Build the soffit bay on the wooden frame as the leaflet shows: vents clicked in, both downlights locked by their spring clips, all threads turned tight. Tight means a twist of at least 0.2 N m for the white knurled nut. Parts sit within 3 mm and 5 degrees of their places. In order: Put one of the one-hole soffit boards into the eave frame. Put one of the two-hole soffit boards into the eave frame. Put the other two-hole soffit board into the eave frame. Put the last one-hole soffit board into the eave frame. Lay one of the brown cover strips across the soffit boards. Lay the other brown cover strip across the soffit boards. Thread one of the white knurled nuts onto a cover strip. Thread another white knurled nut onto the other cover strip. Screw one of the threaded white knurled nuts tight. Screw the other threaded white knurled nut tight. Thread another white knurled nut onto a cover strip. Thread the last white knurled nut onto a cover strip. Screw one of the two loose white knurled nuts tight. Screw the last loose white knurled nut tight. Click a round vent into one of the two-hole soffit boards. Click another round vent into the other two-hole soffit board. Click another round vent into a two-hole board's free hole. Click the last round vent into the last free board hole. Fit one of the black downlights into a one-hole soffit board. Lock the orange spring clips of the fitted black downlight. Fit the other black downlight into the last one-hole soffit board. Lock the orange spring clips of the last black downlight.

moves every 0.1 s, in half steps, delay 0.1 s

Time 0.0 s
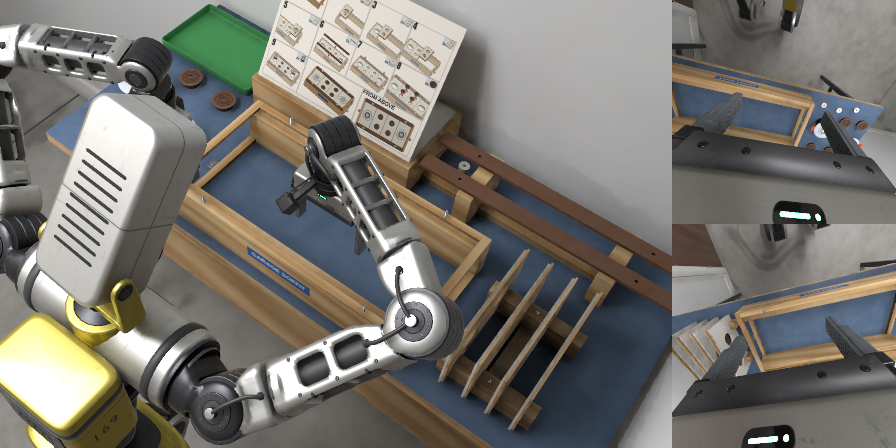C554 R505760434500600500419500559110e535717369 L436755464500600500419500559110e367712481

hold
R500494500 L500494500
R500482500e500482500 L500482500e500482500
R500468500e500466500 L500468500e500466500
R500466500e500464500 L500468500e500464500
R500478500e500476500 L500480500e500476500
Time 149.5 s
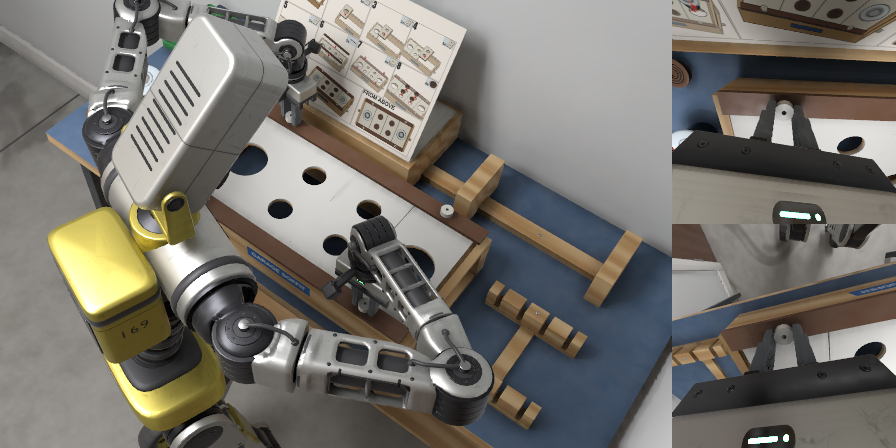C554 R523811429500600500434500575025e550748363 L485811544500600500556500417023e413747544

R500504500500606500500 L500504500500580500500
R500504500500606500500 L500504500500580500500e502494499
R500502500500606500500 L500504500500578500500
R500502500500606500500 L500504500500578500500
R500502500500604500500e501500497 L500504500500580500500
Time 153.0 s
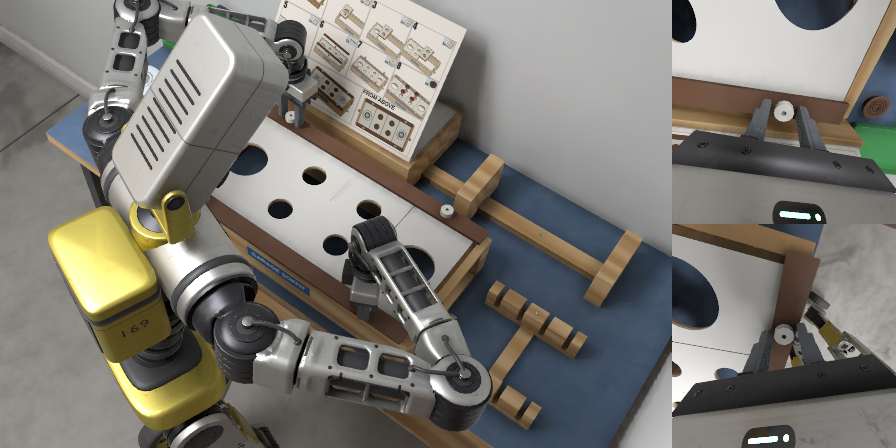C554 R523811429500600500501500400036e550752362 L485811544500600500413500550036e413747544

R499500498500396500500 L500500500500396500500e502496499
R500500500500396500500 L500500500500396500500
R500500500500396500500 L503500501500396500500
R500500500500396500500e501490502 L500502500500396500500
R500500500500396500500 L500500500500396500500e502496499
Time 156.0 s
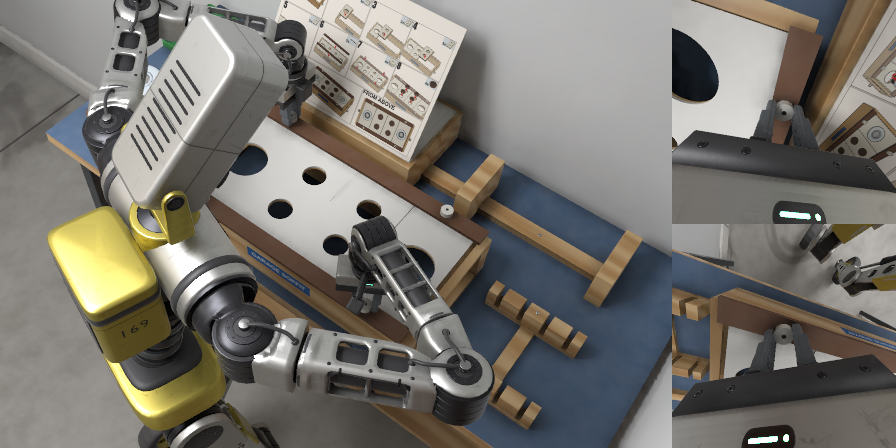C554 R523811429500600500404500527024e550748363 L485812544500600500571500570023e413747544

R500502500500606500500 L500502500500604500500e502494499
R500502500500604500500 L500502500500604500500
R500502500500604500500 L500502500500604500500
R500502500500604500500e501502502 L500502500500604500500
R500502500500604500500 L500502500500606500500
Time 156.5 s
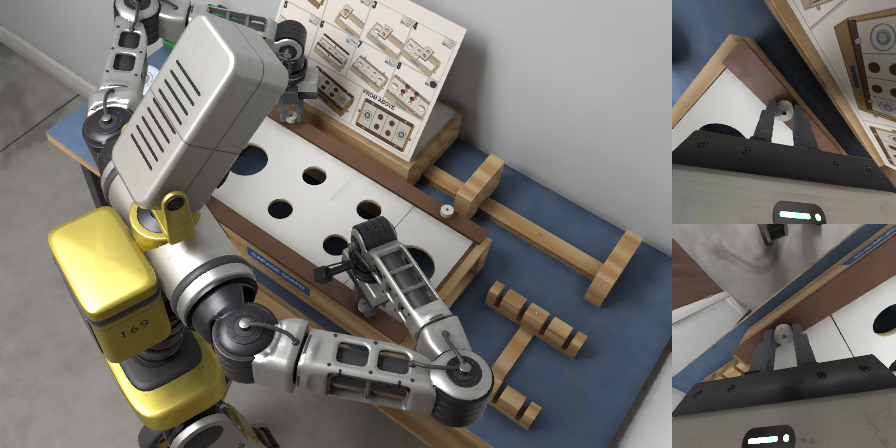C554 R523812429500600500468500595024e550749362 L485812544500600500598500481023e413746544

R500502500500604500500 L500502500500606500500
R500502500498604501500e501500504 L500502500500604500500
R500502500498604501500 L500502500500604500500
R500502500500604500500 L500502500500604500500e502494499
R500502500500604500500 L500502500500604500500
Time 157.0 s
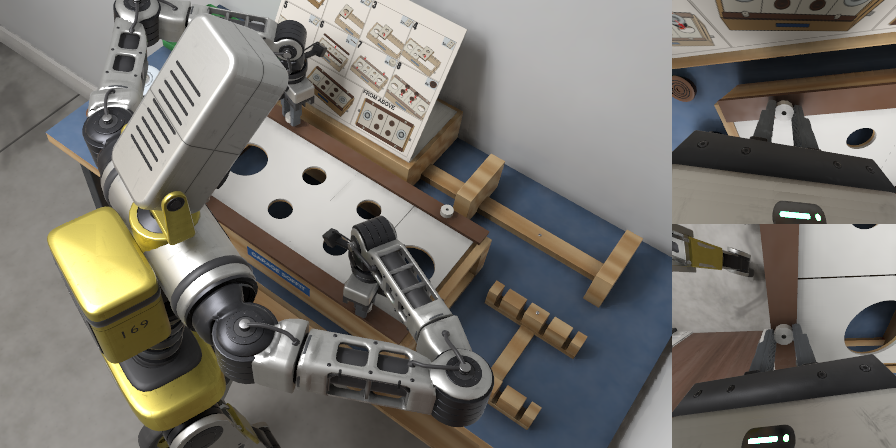C554 R523812429500600500560500580024e550749362 L485812544500600500539500408023e413747544

R500502500500604500500 L500502500500604500500
R501502502500606500500 L500502500500604500500
R501502502500606500500e501498502 L500502500500604500500
R501502502500604500500 L500500500500604500500
R501502502500604500500 L500500500500604500500
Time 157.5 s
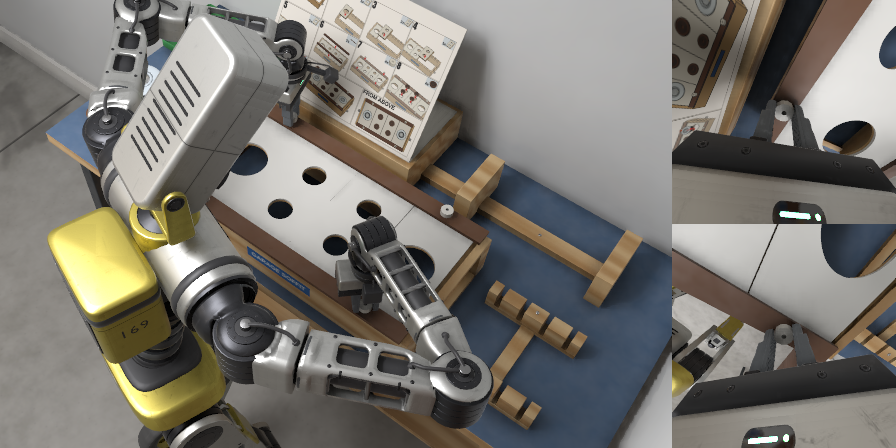C554 R523812429500600500600500495024e550750362 L485812544500600500446500416023e413747544

R501502502500604500500 L500500500500606500500e502494499
R501502502500604500500 L500500500500606500500
R501502502500604500500 L500500500500604500500
R501502502500604500500 L500500500500604500500
R501502502500606500500e500502500 L500500500500604500500
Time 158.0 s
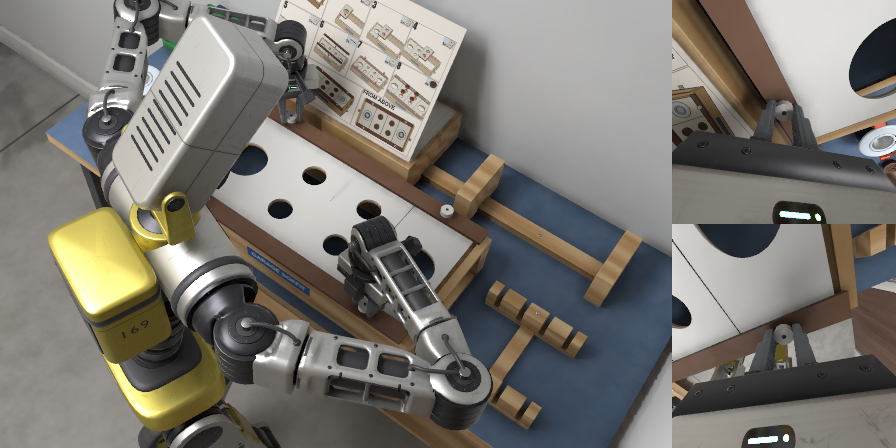C554 R523812429500600500552500415024e550752362 L485812544500600500400500498023e413747544

R501502502500606500500 L500500500500604500500
R503500501500604500500 L500500500500604500500
R503500501500604500500 L500500500500604500500
R503500501500604500500e500500500 L500500500500604500500e504496500
R502500499500600500500 L500500500500600500500
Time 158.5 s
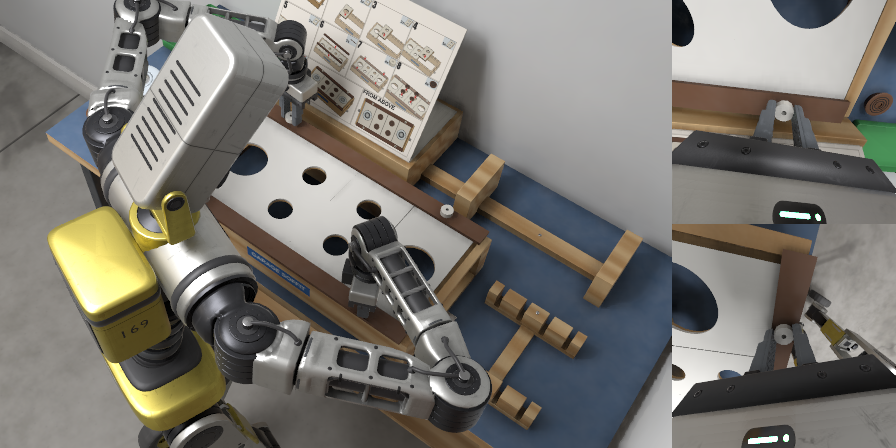C554 R523812429500600500459500409024e550753362 L485812544500600500442500581023e413747544

R502500499500578500500 L500500500500576500500
R502500499499550498500 L500500500500548500500
R502500499500524500500 L500500500500524500500
hold
hold
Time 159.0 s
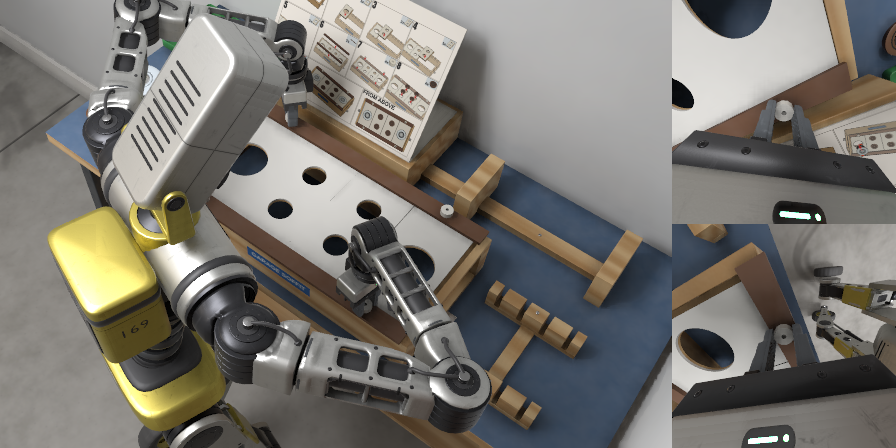C554 R523812429500600500425500433024e550753362 L485812544500600500479500598023e413747544

R502500499499484498512 L500498500500484500513
R502498499499464498500 L500498500500464500500
R500498500500434500500 L500498500500436500500
R498498501500410500500e501492502 L500500500500412500500
R500500500500398500500 L500500500500398500500
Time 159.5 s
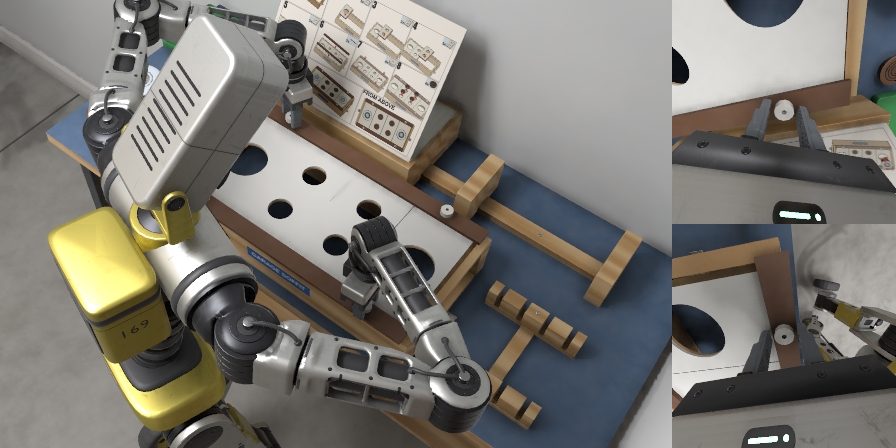C554 R523811429500600500462500407036e550753362 L485811544500600500439500579036e413747544

R500500500500396500500 L500500500500396500500
R500500500500396500500 L500500500500396500500e502494499
R500500500500396500500 L500500500500396500500
R500500500500396500500e501490502 L500500500500396500500
R500500500500396500500 L500500500500396500500
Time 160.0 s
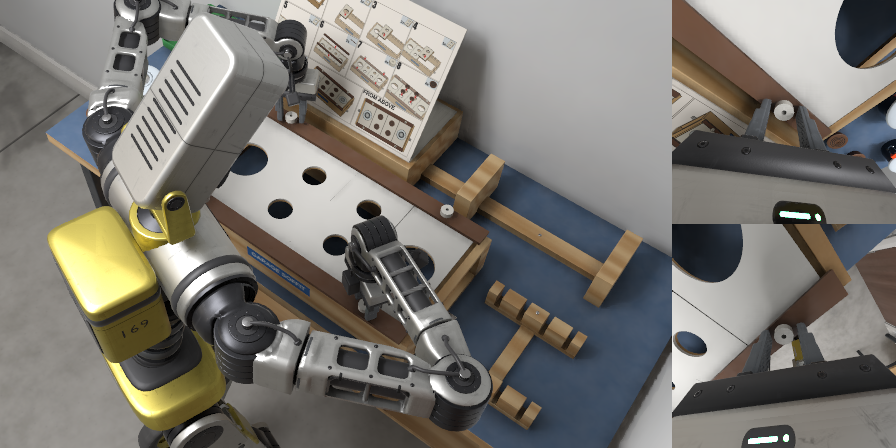C554 R523811429500600500555500417036e550751362 L485812544500600500400500494036e413747544

R500500500500396500500 L500500500500396500500
R500500500500396500500 L500500500500396500500e500498500
R500500500500396500500 L500500500500396500500
R500500500500396500500 L500500500500396500500
R500502500500396500500 L500502500500396500500
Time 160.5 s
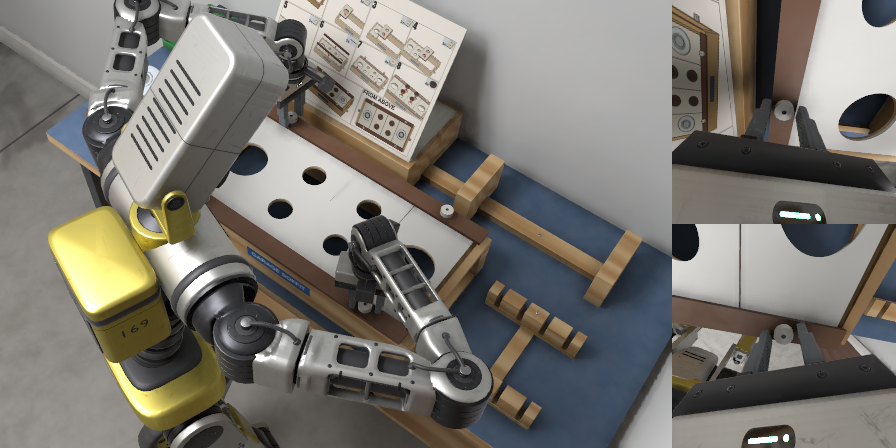C554 R523811429500600500600500498036e550750362 L485811544500600500449500414036e413747544

R500500500500396500500 L500500500500396500500e502496499
R500500500500396500500e501492497 L500498500500396500500
R500500500500396500500 L500498500502396499500
R500500500500396500500 L500500500502396499500
R500500500500396500500 L500502500500396500500
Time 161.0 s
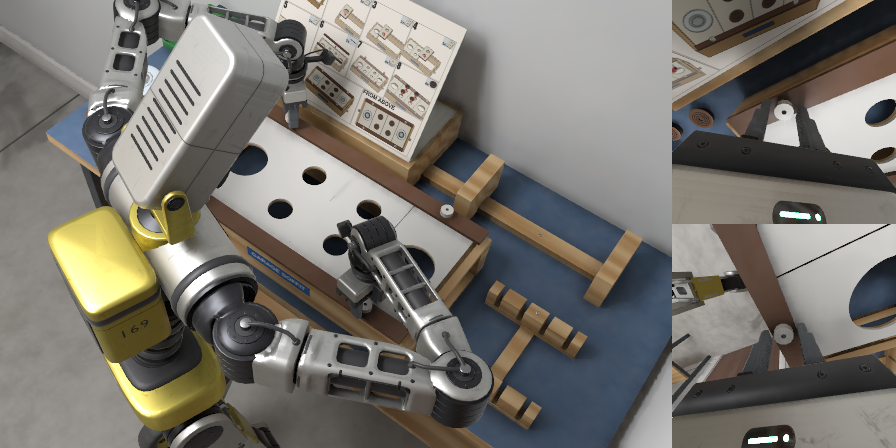C554 R523812429500600500558500582036e550750362 L485811544500600500542500409036e413747544

R500500500500396500500 L500502500498396501500e502496499
R500500500500396500500e501492502 L500500500500396500500
R500500500500396500500 L502498499500396500500
R500500500500396500500 L500500500500396500500
R500500500498396501500 L500502500500396500500
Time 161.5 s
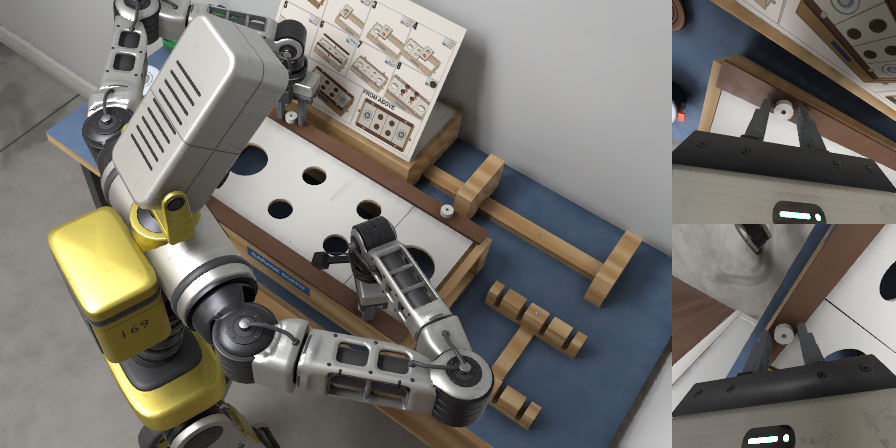C554 R523812429500600500465500594036e550749362 L485812544500600500599500484036e413746544

R500500500498396501500 L500500500500396500500
R500500500500396500500e500490500 L500500500500396500500
R500500500500396500500 L500500500500396500500
R500498500500396500500 L500500500500396500500
R500500500500400500500 L500500500500400500500e502494499
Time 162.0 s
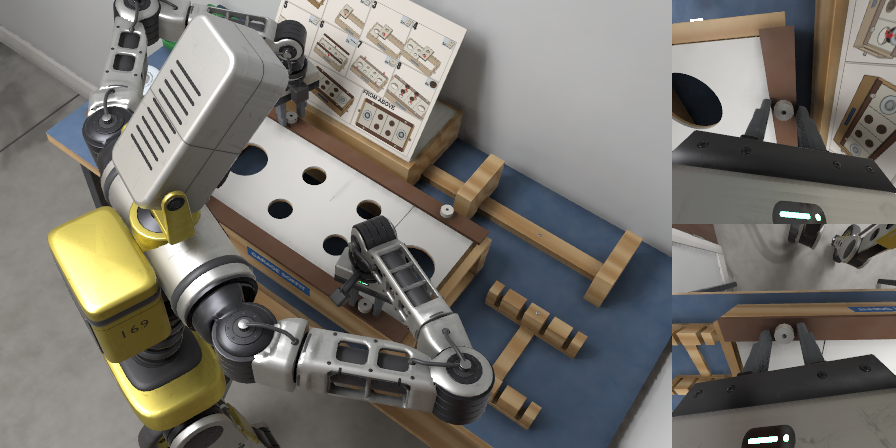C554 R523811429500600500403500524036e550747363 L485812544500600500569500572036e413747544

R500500500500424500500 L500500500500424500500
R500500500500454500464 L500498500500454500464
R500502500500492500500 L500500500498492501500
R500502500500526500500 L500502500500526500500
R500504500500564500500 L500504500500562500500
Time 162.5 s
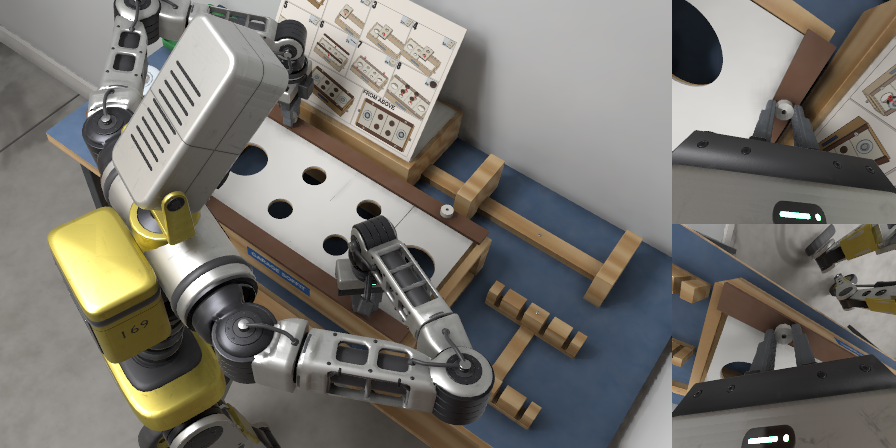C554 R523811429500600500400500495023e550748363 L485811544500600500545500589024e413746544

R500504500500592500500e499500503 L500504500500590500500
R500504500500602500500 L500502500500604500500
R501502502500604500500 L500502500500606500500
R500502500500606500500 L500502500500606500500e502494499
R500502500500606500500 L501502502500604500500
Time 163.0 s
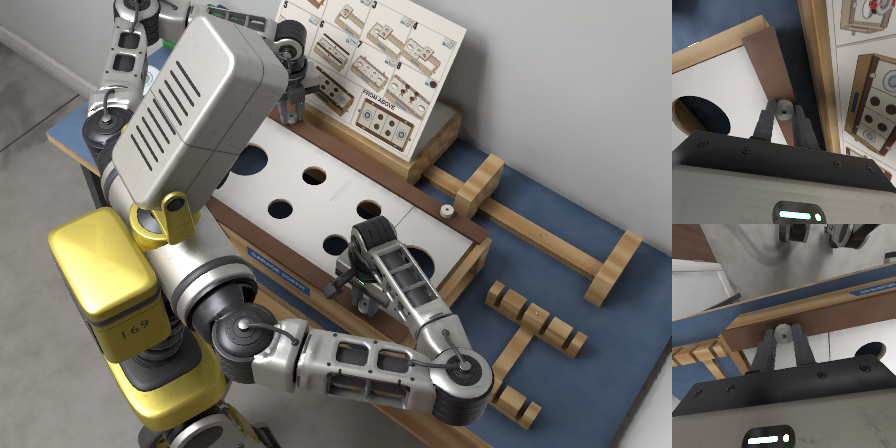C554 R523811429500600500434500575023e550749362 L485811544500600500598500518024e413746544

R500502500500606500500e500500500 L501502502500604500500
R500502500500606500500 L501502502500604500500
R500502500500606500500 L501502502500604500500
R500502500500604500500 L500502500500604500500
R500502500500604500500e500502500 L500502500500604500500
